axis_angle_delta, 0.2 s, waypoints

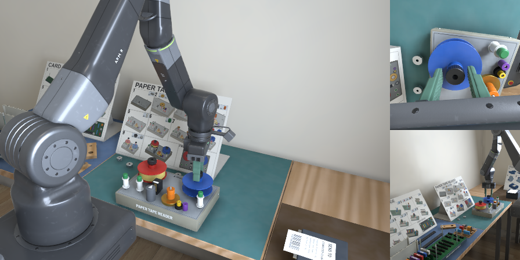R 452 -156 854, 0 0 -100, -98 -21 0, 39. Base. Camera -298 -470 1389, 82 36 -43, 42 -91 4

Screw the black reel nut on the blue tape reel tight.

position: 0.0 0.0 0.0; rotation: 0.00 0.00 1.00 29.5
base: 0.0 0.0 0.0
